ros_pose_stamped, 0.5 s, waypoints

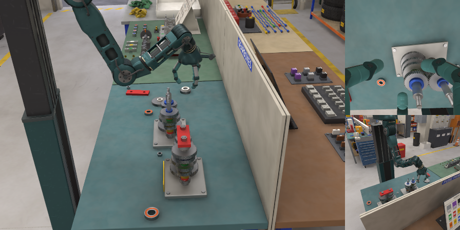R 478 99 235, -4 6 -100, -70 -71 -2, 66, tips 0 -42 152, 35 20 152, -36 21 152. Base. Camera 201 -1336 914, 12 86 -50, 99 -16 -4
pose: {position: {x: 0.4781, y: 0.0988, z: 0.2348}, orientation: {x: -0.924, y: 0.380, z: 0.032, w: 0.022}}
gripper: {position: 0.0659}
thumb: {thumb_x: 0.0000, thumb_y: -0.0416, thumb_z: 0.1520}
index: {index_x: 0.0355, index_y: 0.0205, index_z: 0.1520}
middle: {middle_x: -0.0357, middle_y: 0.0206, middle_z: 0.1520}
base: {forward: 0.0000, left: 0.0000, turn_left: 0.000}

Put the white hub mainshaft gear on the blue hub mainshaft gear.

pose: {position: {x: 0.5179, y: 0.2738, z: 0.2743}, orientation: {x: -0.951, y: 0.309, z: 0.010, w: 0.001}}
gripper: {position: 0.0667}
thumb: {thumb_x: 0.0000, thumb_y: -0.0419, thumb_z: 0.1521}
index: {index_x: 0.0358, index_y: 0.0208, index_z: 0.1520}
middle: {middle_x: -0.0361, middle_y: 0.0210, middle_z: 0.1521}
base: {forward: 0.0001, left: 0.0000, turn_left: 0.000}
